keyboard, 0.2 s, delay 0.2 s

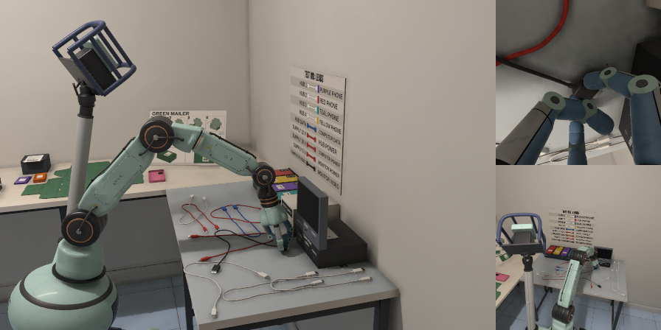R 92 703 1334, 22 97 -10, 88 -24 -40, 25, tips 0 28 102, 16 6 138, -16 6 139. Base. Camera 710, -1 30 95, 100 2 0

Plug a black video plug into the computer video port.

> r11 x15 middle 1 -1 1
